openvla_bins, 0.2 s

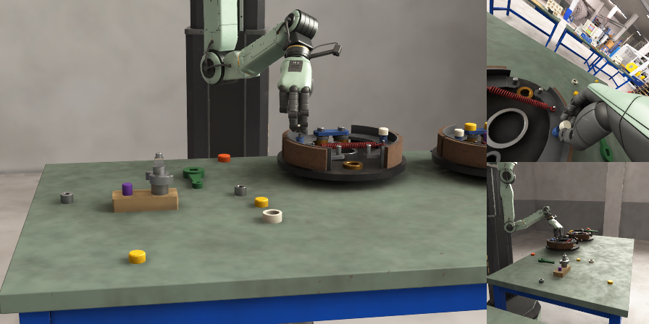R 141 -95 1904, -1 97 25, -20 25 -95, 13, tips 19 41 148, 30 73 150, 7 74 149, -13 51 67. Base. Camera 1349, 0 -97 -26

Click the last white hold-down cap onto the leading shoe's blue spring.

129 129 129 129 128 127 0 128 126 129 128 128 128 128 128 128 128 128 128 128 128 128
